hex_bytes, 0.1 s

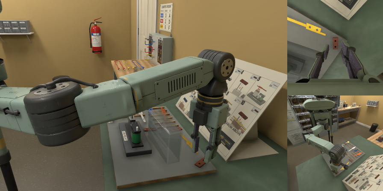R 173 357 492, 0 100 -1, 68 0 -74, 36. Base. Camera 1266, 1 37 93, 100 -1 0

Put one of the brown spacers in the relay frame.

7FB7FB80B800800800B29800800800
